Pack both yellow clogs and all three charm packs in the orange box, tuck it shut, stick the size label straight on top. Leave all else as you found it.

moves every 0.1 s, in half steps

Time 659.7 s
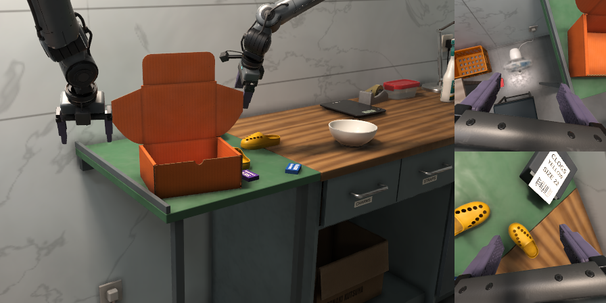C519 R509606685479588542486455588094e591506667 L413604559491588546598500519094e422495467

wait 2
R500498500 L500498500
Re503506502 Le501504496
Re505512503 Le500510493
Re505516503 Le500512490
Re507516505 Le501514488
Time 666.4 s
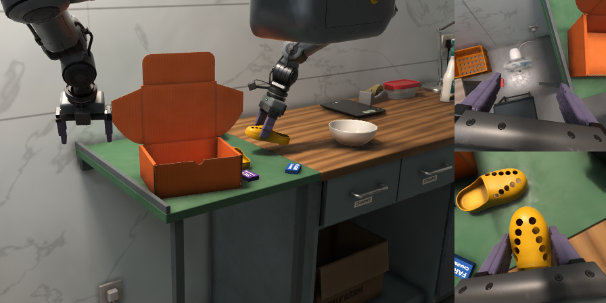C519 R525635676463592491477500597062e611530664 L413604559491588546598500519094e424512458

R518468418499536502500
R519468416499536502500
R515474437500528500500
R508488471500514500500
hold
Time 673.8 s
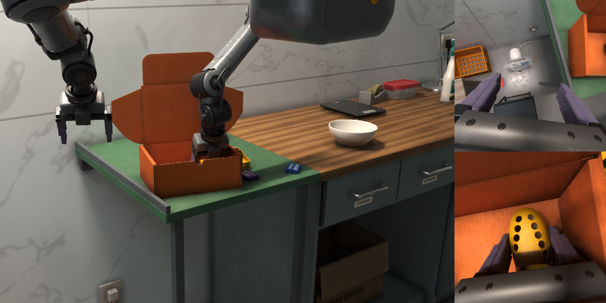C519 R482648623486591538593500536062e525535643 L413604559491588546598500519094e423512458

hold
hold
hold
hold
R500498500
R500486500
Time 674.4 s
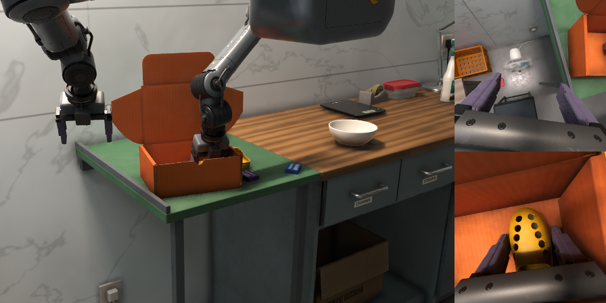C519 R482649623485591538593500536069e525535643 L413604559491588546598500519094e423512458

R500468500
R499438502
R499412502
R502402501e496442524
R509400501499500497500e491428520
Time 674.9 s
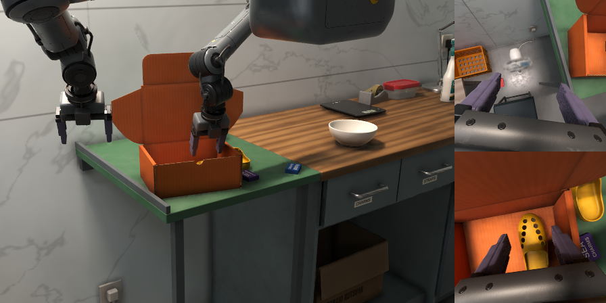C519 R482630623485591538593501536069e525525649 L413604559491588546598500519094e424512458

R529422508495500497500e504426529
R556448514493500495515e526442543
R586476520490498493500e556470553
R602494522486498493500e582484564
R608502524484498491500e596490565
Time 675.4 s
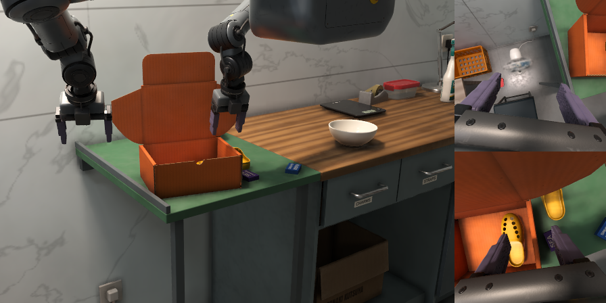C519 R500618627488595530593500537071e536513661 L413604559491588546598500519094e423512458

R608502524484496491500e604488557
R605502524483496493500e616484551
R599502525485498494500e630496544
R580504536486498493500e639508535
R558510545484498491500
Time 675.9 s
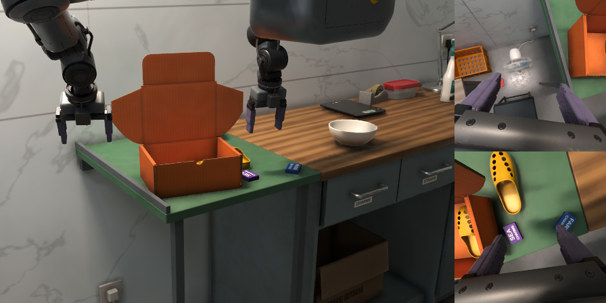C519 R525618633493598517592499540084e570511673 L413604559491588546598500519094e424512458

R532512559483498493500
R508514569485496494500
R484518579486496493500
R464520587486498493500
R453520589485498494500
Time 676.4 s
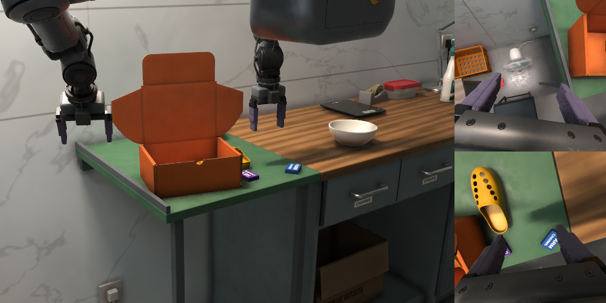C519 R527623654500600500591500542084e583510674 L413604559491588546598500519094e424512458

R451520581486498493500e451502497
R444522553489498495500e431508494
R431524523492498497500
R426526487
R425524465
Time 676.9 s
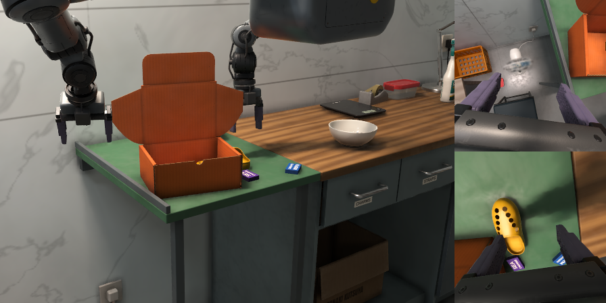C519 R511629665505599490590500544084e565513672 L413604559491588546598500519094e423512458

R440518463
R459512474
R481506489
hold
hold
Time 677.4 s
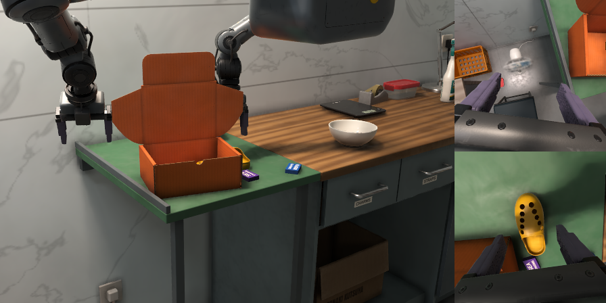C519 R501632659505599491590500544084e555517669 L413604559491588546598500519094e423512458

hold
hold
R500508500
R500520500
R500540500
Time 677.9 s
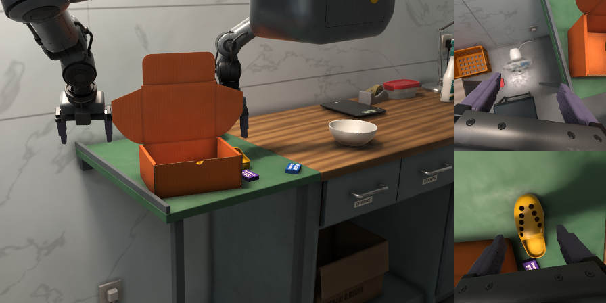C519 R501635659504599491590500544084e555518669 L413604559491588546598500519094e423512458

R501558503
R499564502500498500500
R499558502500498500469
R500542500
R502526501
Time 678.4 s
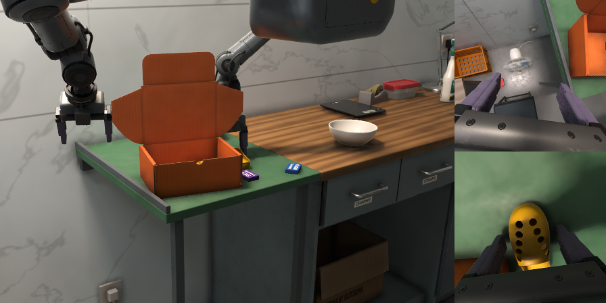C519 R501649659505599490589500545084e551528664 L413604559491588546598500519094e423512458

R502512501
R500504500
hold
hold
hold
R500496500
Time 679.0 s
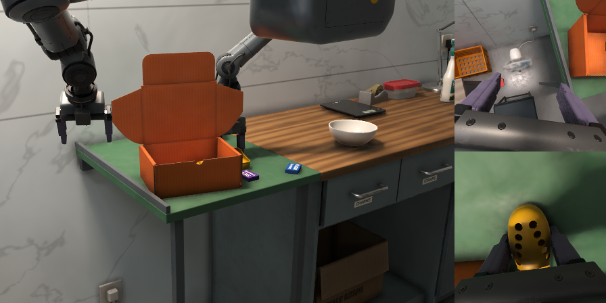C519 R501651660505599491589500545062e550529663 L413604559491588546598500519094e423512458

R500482500e502482508
R503466502500498500500
R520458514500488500500
R538460522500478500500
R554468528498468499500
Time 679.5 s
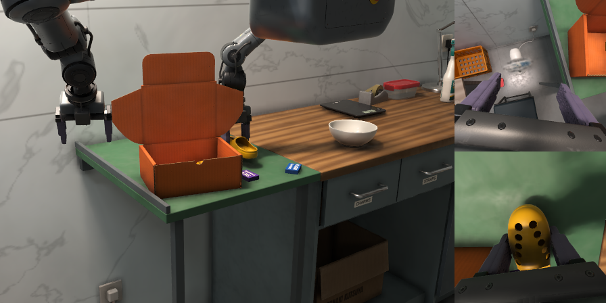C519 R507642663505600492584500555062e555522668 L413604559491588546598500519094e424512458

R560474529498464499500
R563478522500462500500e550478520
R562478512500462500500e563490517
R564478498500462500500e566496514
R566478490498462499500e565488511
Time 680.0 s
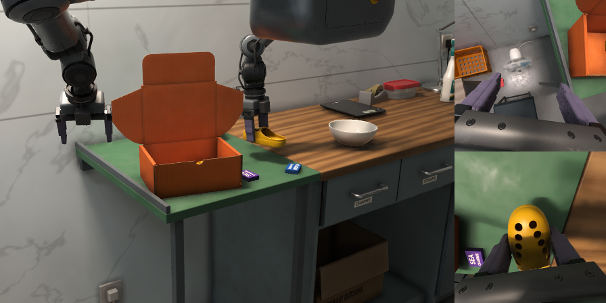C519 R524635666508599494558500581062e571516673 L413604559491588546598500519094e424512458

R563476480498464499500e560490508
R557476474500464500500e557490506
R550478464500462500500
R540478457500462500500
R527476451500462500500
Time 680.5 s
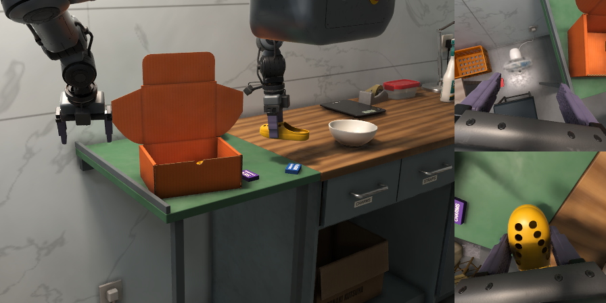C519 R537630657510600497529500596062e585512674 L413604559491588546598500519094e424512458

R517476444501462498500
R512476438499464497500
R505478433498464499500
R508480432500462500500
R511482432500462500500
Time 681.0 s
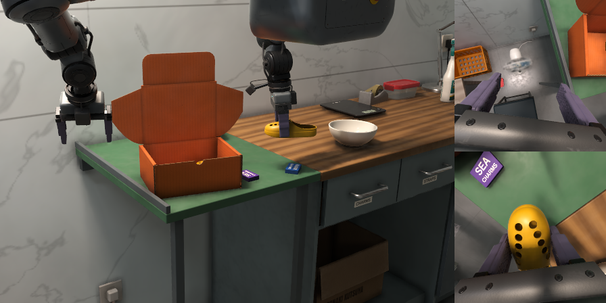C519 R540623638510599502490499599062e582511674 L413604559491588546598500519094e424512458

R516488435498462499500e481518496
R513496439498462499500e479526495
R496498446500464500500
R470498455500464500500
R449498462500462500500
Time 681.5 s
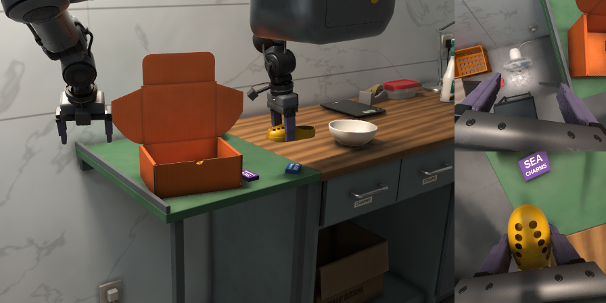C519 R538621624509599505455500589062e571516673 L413604559491588546598500519094e423512458

R438498467500462500500
R435500467500464500500e411500474
R434498469500464500500e410488472
R434498469500462500500
R434498469500462500500
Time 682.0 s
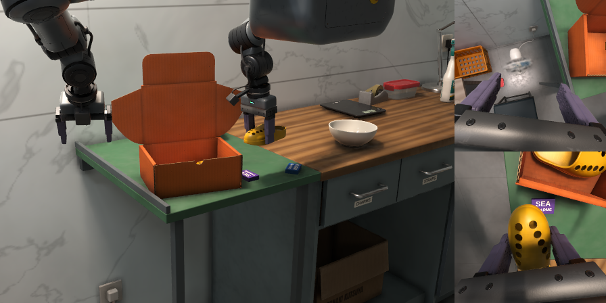C519 R520621615507599508426500568062e547516666 L413604559491588546598500519094e423512458

R434498466500462500500
R432498468500462500500
R434498469500464500500
R434498469499464502500
R432498468499462502500
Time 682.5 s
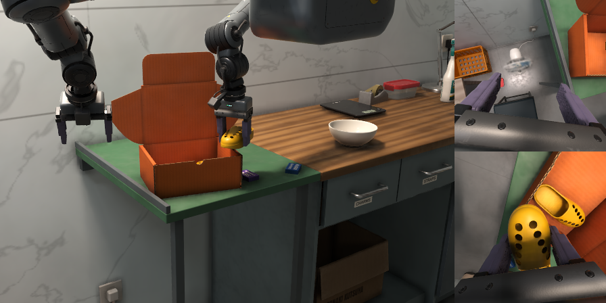C519 R501621606504599510407500537062e530515656 L413604559491588546598500519094e423512458

R433498470500462500500
R432496475500462500500
R430496478500462500500
R429498483500464500500
R429498487500464500500
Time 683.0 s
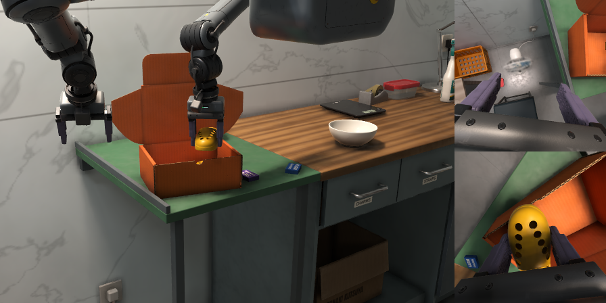C519 R482620600501599510400500502062e518513645 L413604559491588546598500519094e423512458

R427498493500462500500
R426498495499462502500e476496468
R429498494499464502500e475498466
R436498497502468501500e475496463
R451498497502474501500
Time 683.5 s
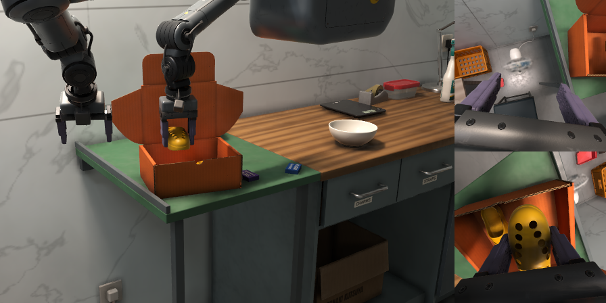C519 R463620599497599510405500469062e511512635 L413604559491588546598500519094e423512458

R470500498500484500500
R488500499500492500500
hold
R500500500
hold
R500502500
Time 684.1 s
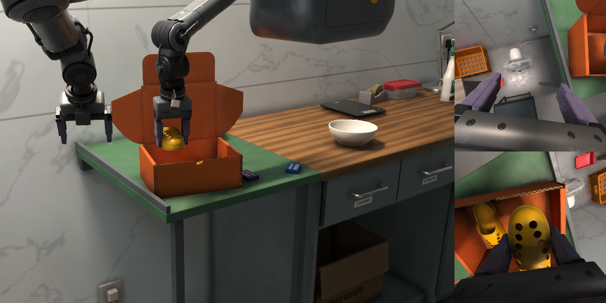C519 R460620599496599510407500464062e509511633 L413604559491588546598500519094e423512458

R499512502
R497528505
R497548505
R498564503
R501574503
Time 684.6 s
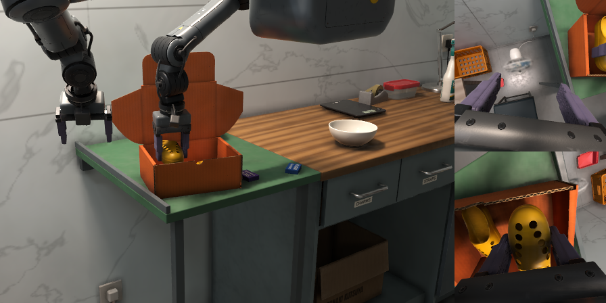C519 R459632600497599510407500464062e509518630 L413604559491588546598500519094e423512458

R501578503
R500574500
R500566500
R498546499
R500526500500502500510
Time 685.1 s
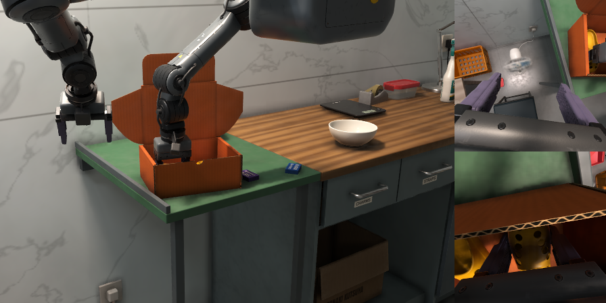C519 R459648600496599510407500464062e509530623 L413604559491588546598500519094e423512458

R500512500500500500507
hold
hold
R500496500
R500484500
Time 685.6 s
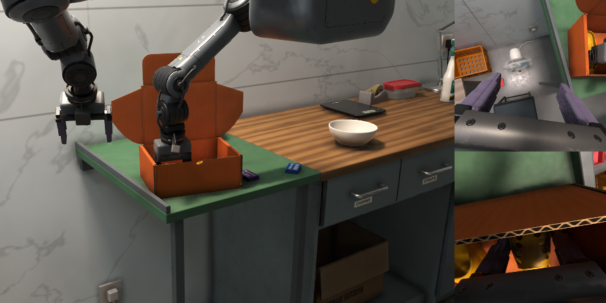C519 R459649600497599510407500464069e509531622 L413604559491588546598500519094e423512458

R500468500
R499440502
R499416502
R501404503500502500500
R504404501498504499500
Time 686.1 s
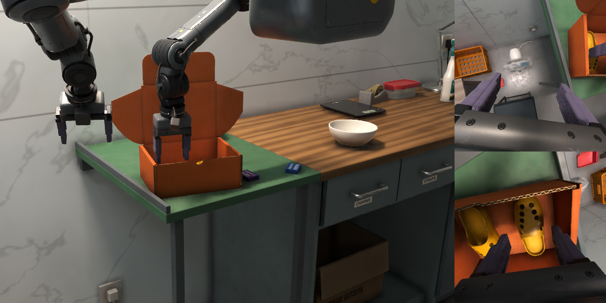C519 R459629601496599510406500465069e509518630 L413604559491588546598500519094e423512458

R517422507496508499500
R533446516494516501500
R551472521491524503500
R562490523488530504513
R567500530486534503500
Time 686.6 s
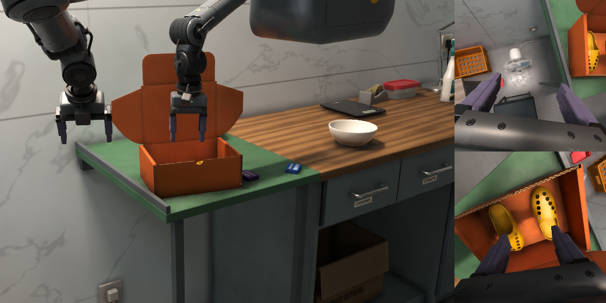C519 R470619605495600504402496482069e518511646 L413604559491588546598500519094e423512458

R567502530486534503500
R568502528486534503500
R568502528486534503500
R567500530486534503500
R567500530488534504500
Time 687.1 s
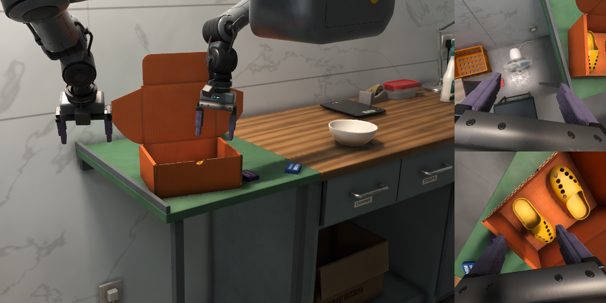C519 R490619613490599492402492519082e540513663 L413604559491588546598500519094e423512458

R567500530488532504500
R567500530486532503500
R567500530486534503500
R565502528487534505500
R559508527487534505500
